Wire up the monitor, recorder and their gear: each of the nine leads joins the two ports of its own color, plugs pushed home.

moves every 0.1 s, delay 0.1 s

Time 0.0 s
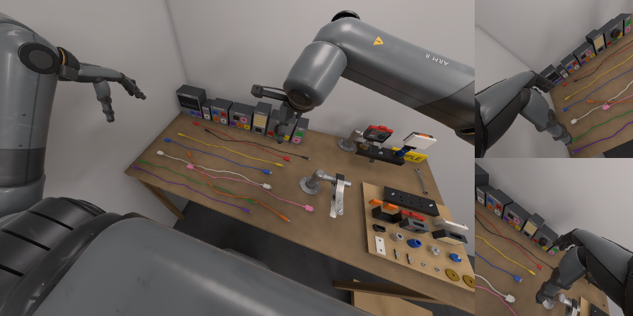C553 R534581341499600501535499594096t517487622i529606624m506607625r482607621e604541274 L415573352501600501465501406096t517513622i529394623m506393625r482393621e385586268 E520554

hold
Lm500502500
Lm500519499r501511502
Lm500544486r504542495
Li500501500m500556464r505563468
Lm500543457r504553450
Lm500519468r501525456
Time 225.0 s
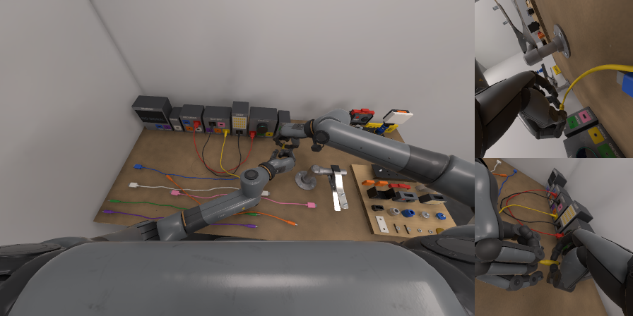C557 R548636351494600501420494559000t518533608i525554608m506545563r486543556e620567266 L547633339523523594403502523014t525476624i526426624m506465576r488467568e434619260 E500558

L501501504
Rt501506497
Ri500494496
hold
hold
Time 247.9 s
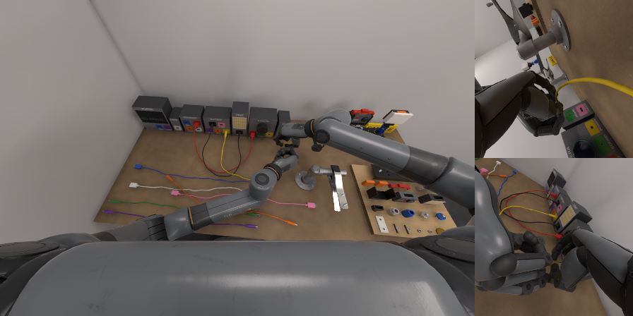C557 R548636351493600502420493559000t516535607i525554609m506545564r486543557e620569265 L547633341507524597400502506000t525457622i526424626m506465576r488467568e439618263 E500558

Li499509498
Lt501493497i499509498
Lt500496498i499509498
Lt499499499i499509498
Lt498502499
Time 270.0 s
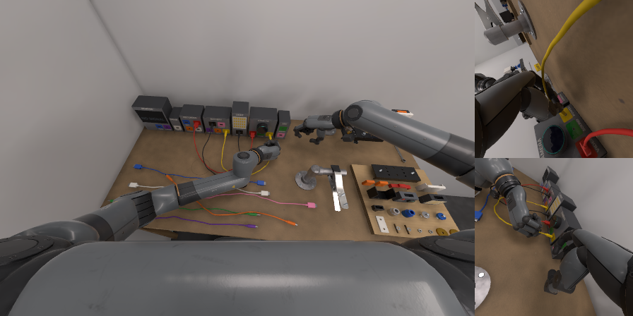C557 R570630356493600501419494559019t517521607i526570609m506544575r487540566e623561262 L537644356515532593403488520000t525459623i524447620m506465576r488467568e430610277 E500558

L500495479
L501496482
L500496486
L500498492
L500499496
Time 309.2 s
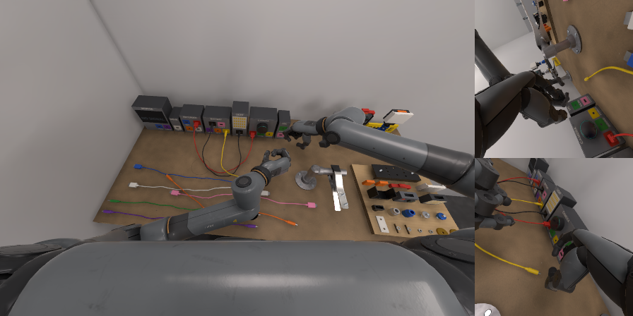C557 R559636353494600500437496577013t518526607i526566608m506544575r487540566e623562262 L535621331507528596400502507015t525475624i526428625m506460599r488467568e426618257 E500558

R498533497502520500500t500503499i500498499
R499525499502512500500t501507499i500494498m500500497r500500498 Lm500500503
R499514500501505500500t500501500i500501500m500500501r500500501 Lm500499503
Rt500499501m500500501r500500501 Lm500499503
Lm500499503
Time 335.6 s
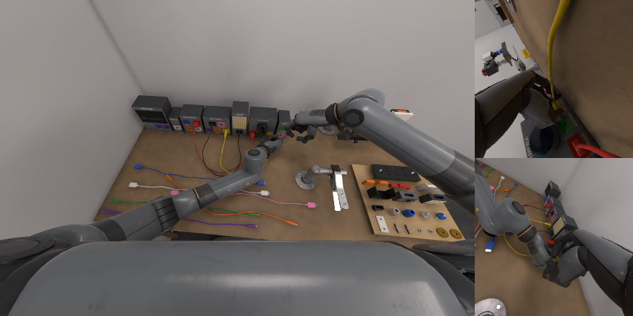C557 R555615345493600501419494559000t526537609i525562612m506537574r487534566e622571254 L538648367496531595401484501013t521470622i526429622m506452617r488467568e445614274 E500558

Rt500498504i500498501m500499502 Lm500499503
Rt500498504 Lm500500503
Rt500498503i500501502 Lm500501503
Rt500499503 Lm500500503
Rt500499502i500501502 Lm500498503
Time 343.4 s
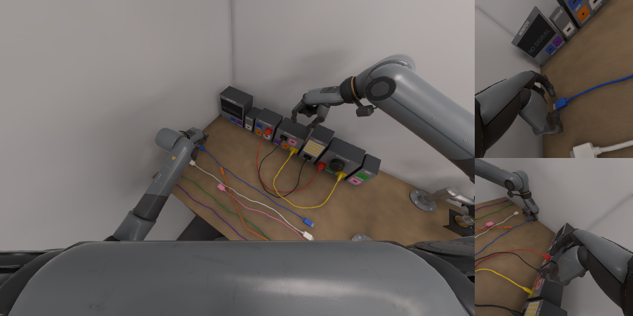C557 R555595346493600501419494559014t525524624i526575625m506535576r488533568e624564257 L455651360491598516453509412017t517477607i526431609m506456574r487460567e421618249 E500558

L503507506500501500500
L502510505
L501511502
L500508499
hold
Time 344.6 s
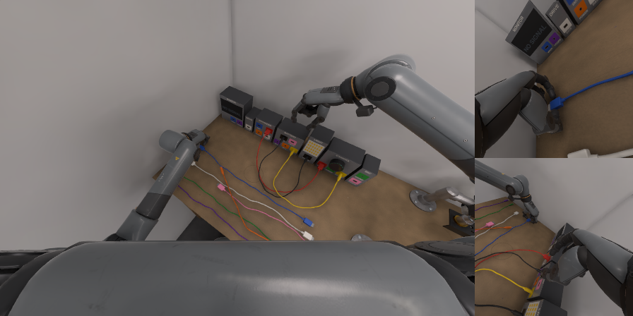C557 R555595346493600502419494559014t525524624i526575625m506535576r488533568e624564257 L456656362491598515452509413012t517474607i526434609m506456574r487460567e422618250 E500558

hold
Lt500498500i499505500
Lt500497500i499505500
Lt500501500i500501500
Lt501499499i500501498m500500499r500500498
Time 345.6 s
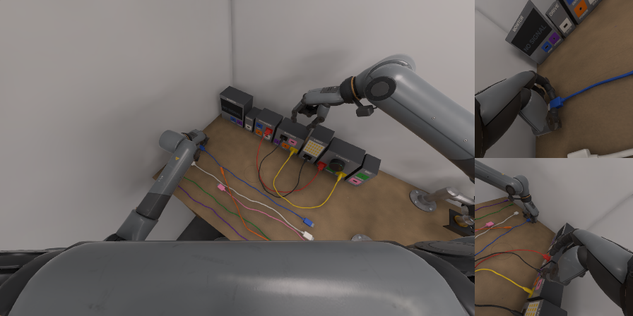C557 R555595346493600502419494559014t525524624i526575625m506535576r488533568e624564257 L456656362491598516452509413006t517471607i525440609m506456571r487460563e422618250 E500558

R499500500 L500499501t501497499i500505498m500500497r500500497
R496502499502500499500 L500493500t501493498i499508496m500500497
R491505497504500497500 L501485500t501490496i499511494m500500497r500499498
R483509494507500494500 L505473499500504500500m500500497r500499498
R476512492510501492500 L511466499500509500500t502489496i499512494r500499498
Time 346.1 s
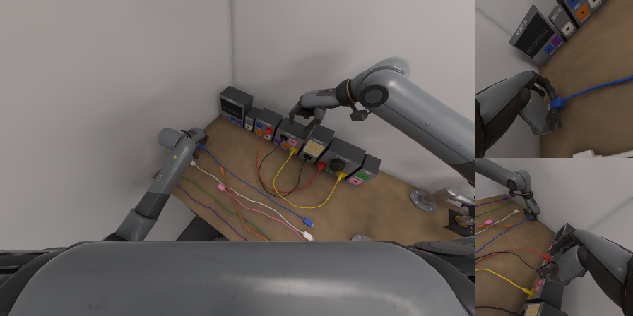C557 R552596345497600506419494559014t525524624i526575625m506535576r488533568e624564256 L456652362491598516451509413005t517470607i525440609m506456566r487459560e422618250 E500558

R468517489514501490500 L522470498500516500500m500499498r500499498
R463520488516500488500 L531480498499523500500
R462520488517500488500e485536512 L534486498499526500500
R464519490517500488500e467570506 L533489499500526500500
R464520489517500487500e461569505 L534491498500526500500
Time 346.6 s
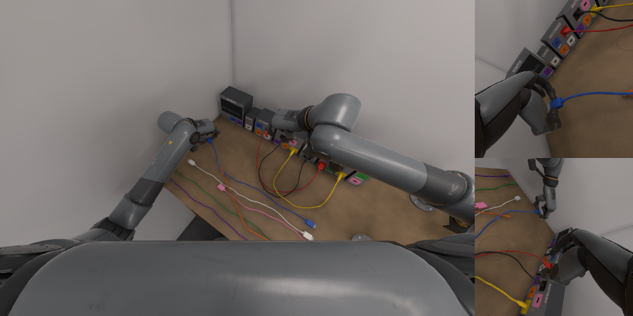C557 R534606340517593532419495558014t525524624i526575625m506535576r488533568e620573260 L471639361497598518423509437006t517470607i525441609m506455564r487458557e417614260 E500558

R463520489518501487500e465545510 L535492498499527500500
R463521491519501487500e469530514 L536493498499528499500
R465523493518501486500e468527514 L537495499499528499500
R469524498517500486500e469522513 L537497499499527500500
R472523503518500487500e471517512 L537498499500527500500
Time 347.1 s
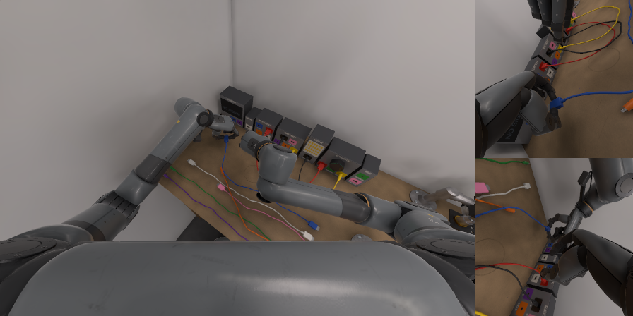C557 R515618336539571558419497558014t525524624i526575625m506535576r488533568e601599266 L491635360506598517402509483006t517470607i525441609m506455564r487458557e418608275 E500558

R478523508517500487500e475512512 L538499499500527499500
R484522513516500488500e480508511 L537499499499526499500
R491518516513500491500e486504510 L531499499499523500500
R497514516509500493500 L524500499500518500500
R499509511505500496500 L516500499500511500500
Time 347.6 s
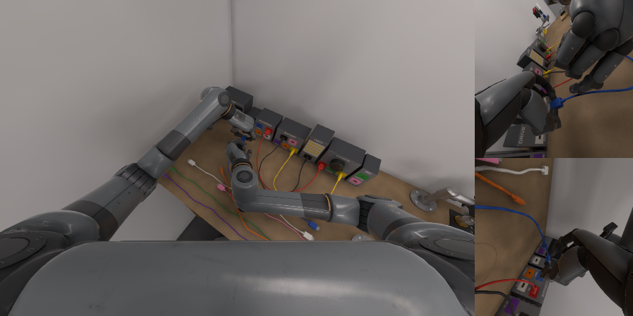C557 R506628343552542574419498558014t525524624i526575625m506535576r488533568e588605272 L510635359513598512405509530006t517470607i525441609m506455564r487458557e430599291 E500558

R499503505503500498500 L507499499500505500500
R500500501 L501499500
R500500500
hold
hold
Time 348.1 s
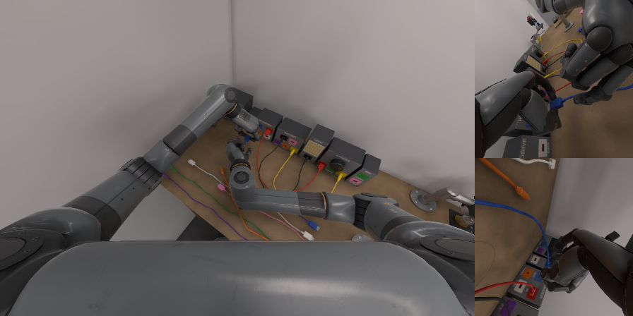C557 R506629345554537576419499558014t525524624i526575625m506535576r488533568e586605274 L513635359514598511408509537006t517470607i525441609m506455564r487458557e434597295 E500558

hold
hold
hold
R500500505501499500500 L500500500
R501500510
R503501516502499501500
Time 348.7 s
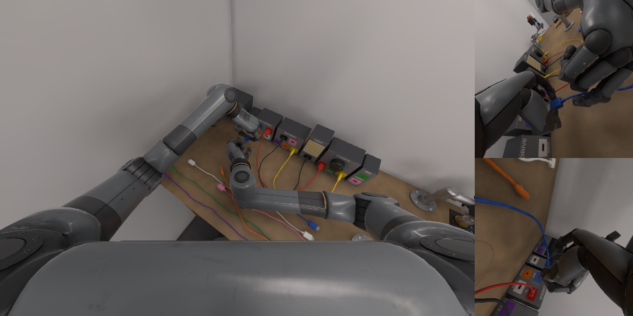C557 R506629347553537576418498558014t525524624i526575625m506535576r488533568e586605274 L513635359514598511407509537006t517470607i525441609m506455564r487458557e434597295 E500558

R505502518
R504502512
R502501505501500500500
hold
hold
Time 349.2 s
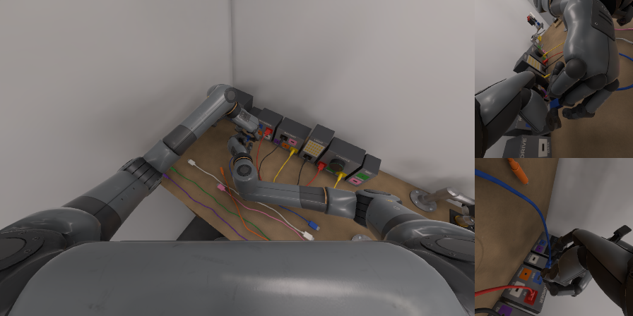C557 R508630353553535577418496557014t525524624i526575625m506535576r488533568e587604275 L513635359514598511407509537006t517470607i525441609m506455564r487458557e434597295 E500558

hold
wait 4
Rt500515499i499493501
Rt501521497i499484496
Ri499484496
Ri499484495
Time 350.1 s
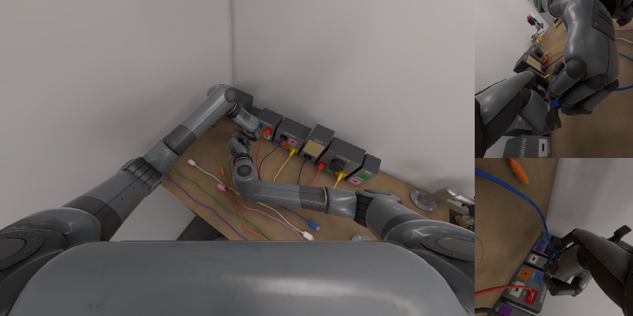C557 R508630353553535577418496557000t525539623i525564623m506535576r488533568e587604275 L513635359514598511407509537006t517470607i525441609m506455564r487458557e434597295 E500558

Rt500508498i499485494
Rt500512496
R501499500t501516494
Rt501519492
R501500500t502521490
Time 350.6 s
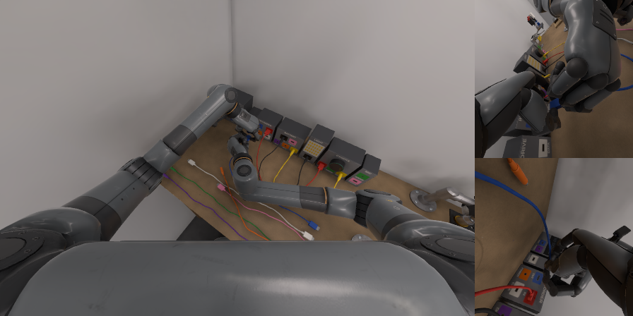C557 R508630352552535578418496557000t525542623i525559622m506535576r488533568e587604275 L514635359514598511407509537005t516470607i525441609m506455564r487458557e434597295 E500558

Rt502522489
hold
hold
Lt502494498i500506497
R501499500 L500499500t501500500i500501500
R501498500 L500498500t500501500i500499500
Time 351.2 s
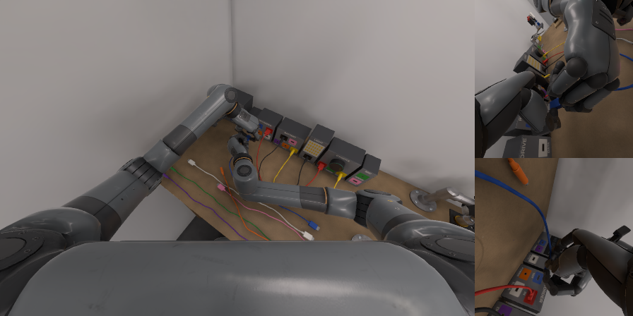C557 R508630352552535578418496557000t525543622i525560622m506535576r488533568e587604275 L513635359514598511407509537006t516470607i525441609m506455564r487458557e434597295 E500558

Lt500502500i500498500
R500499500 L500499499t500503500i500498500
R500498500 L500497500t500503500i500498500
L501492502t500508500i501490499m500501504r500501503
L500486505t501510500i501487499m500501507r500501505
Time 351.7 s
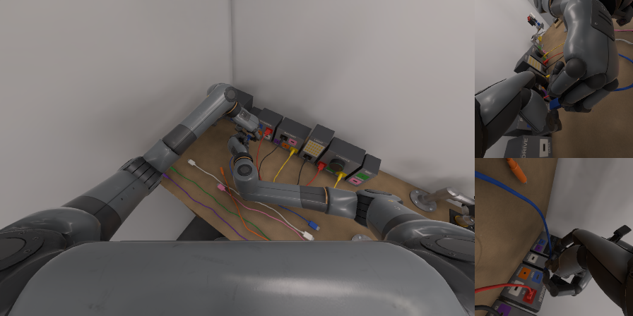C557 R508629352553535577418496557000t525543622i525560622m506535576r488533568e587604275 L514634359514598511407509537011t516474607i525437610m506455564r487458557e434597295 E500558

L492480514t501507500m500501507r500501505
L483476524m500500506r500501506
R499500500 L480478527i500499500m500500504
R498501501 L481484523m500500503r500500503
R495502506 L487491514r500500502
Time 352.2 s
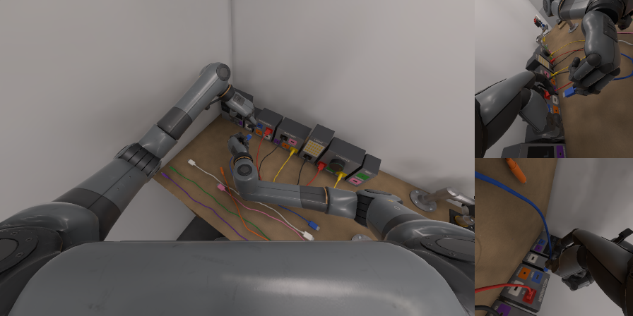C557 R508629352553535577418496557000t525543622i525560622m506535576r488533568e587604275 L507623369514598511407509537025t517482607i527425609m506457573r487460565e434589301 E500558

R490503512e489499510 L494497505
R480507523e479499516
R471511533500499501500e468501520 L500500501
R465513540e460500522 L500501501
R463514543e455497522
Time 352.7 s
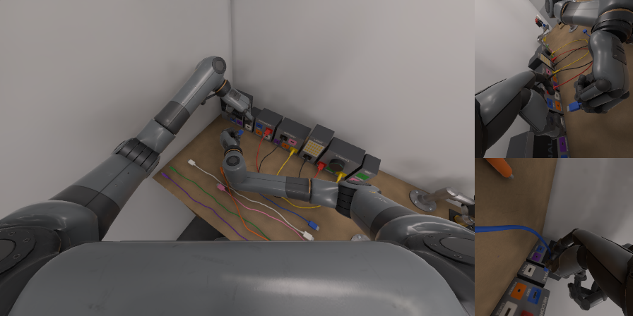C557 R498633365552535578418496557000t525543622i525560622m506535576r488533568e578604282 L504622372514598511407509537024t517482607i527425609m506457574r487460567e434587303 E500558

R468515542500499501500e457494519
R476516539e463492515 L500501499
R489516533e474493511
R500516526e485494507
R504512516
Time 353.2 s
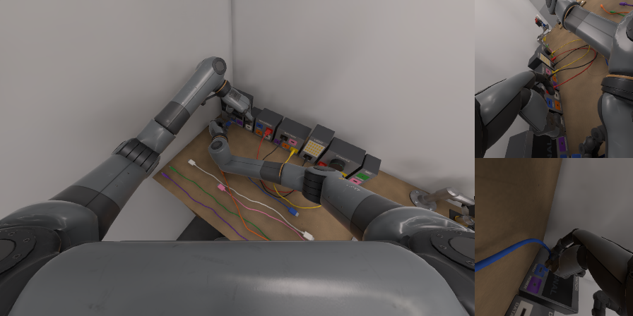C557 R486642385552536578418495557000t525543622i525560622m506535576r488533568e556601291 L504623372514598511407509537024t517482607i527425609m506457574r487460567e435587303 E500558

R504506507 L501500500
hold
hold
hold
hold
R500500501
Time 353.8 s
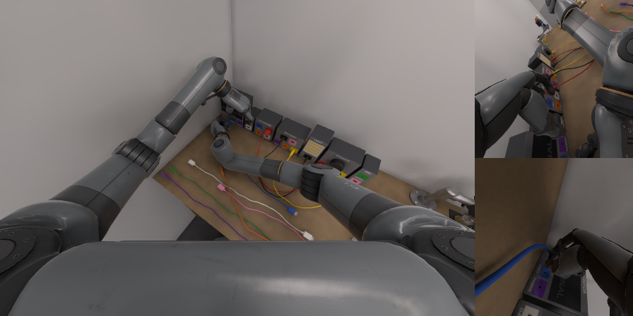C557 R487644388551536578418495556000t525543622i525560622m506535576r488533568e554600292 L504623372514598511407509537024t517482607i527425609m506457574r487460567e435587303 E500558

R501500502500499500500
R502499502
R503499503501499500500
R502499503
R502500503500499499500
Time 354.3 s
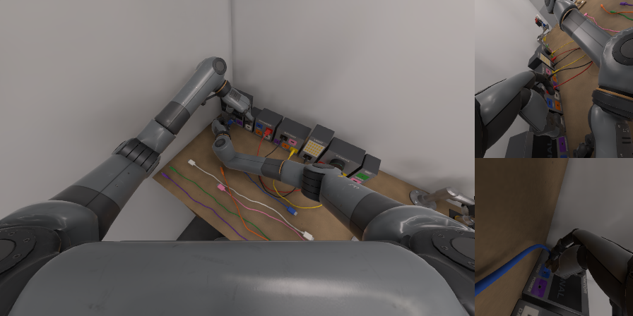C557 R488644390550535579417495555000t525543622i525560622m506535576r488533568e555600293 L504623372514598511407509537024t517482607i527425609m506457574r487460567e434587303 E500558

R502500503
R503500503500500500500
R502499502
R503499503
R503500503
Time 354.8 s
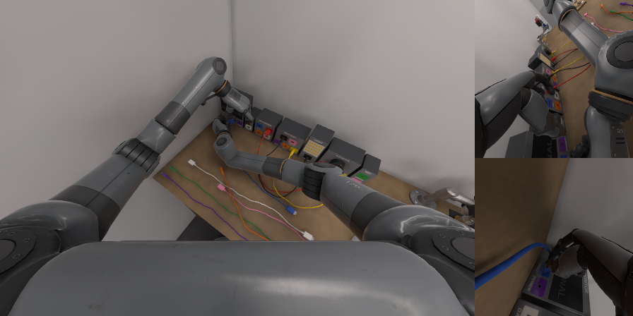C557 R488644391550535579416495555000t525543622i525560622m506535576r488533568e556599293 L504623372514598511407509537024t517482607i527425609m506457574r487460567e435587303 E500558

Rt501502499
Rt501504498
Rt501506497
Rt501510495
Rt501514494
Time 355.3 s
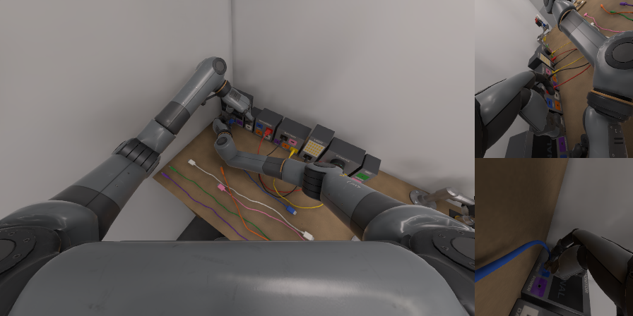C557 R489644391550535579416495554000t525540623i525558621m506535576r488533568e556599293 L505623372514598511407509537024t517482607i527425609m506457574r487460567e435587303 E500558

R503501503500502500500t501518492
R504501505500504500500
R505501506500506500500
R506501507500506500500
R508501508500505500500
R510501508
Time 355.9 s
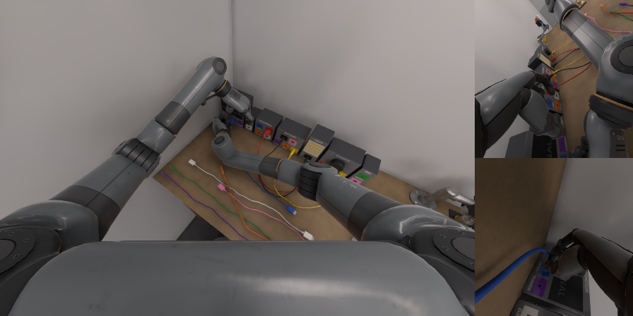C557 R489644392554536576420495559000t525541622i525558621m506535576r488533568e553599294 L505622372514598511407509537024t517482607i527425609m506457574r487460567e435587303 E500558

R511502509
R512502511
R511502509
Rt500517493
R509501507
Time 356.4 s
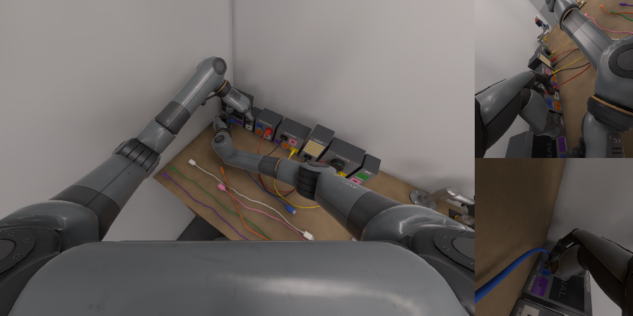C557 R490644394555536576420495560000t525541622i525558621m506535576r488533568e552599294 L505622372514598512407509537024t517482607i527425609m506457574r487460567e435587303 E500558

R507502506
R506502504
R505501502
R503501501
hold
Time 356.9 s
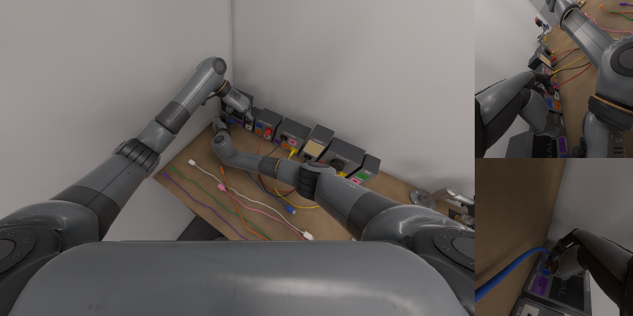C557 R489644393555536575421495561000t525541622i525558621m506535576r488533568e552599293 L505623372514598511407509537024t517482607i527425609m506457574r487460567e435587303 E500558

R502502501t502516493 L500500500
hold
hold
Rt499496500i500503499
Rt500481500i501507499
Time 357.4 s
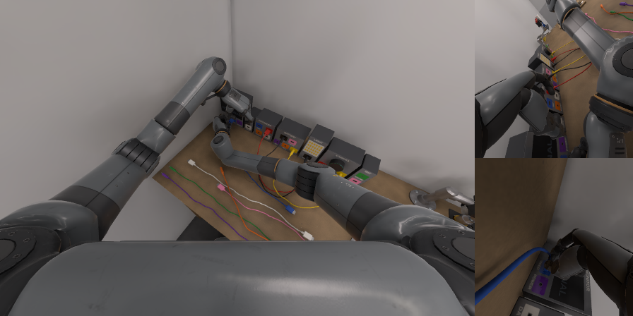C557 R489644393556536575421495561000t525541622i525558621m506535576r488533568e551599293 L504623372514598511407509537024t517482607i527425609m506457574r487460567e434587303 E500558

Rt502481500i501507499
Rt501479500i501507499 L500500500
Rt500493501i501508499
Rt498500501i501513502
Rt499504501i501507503
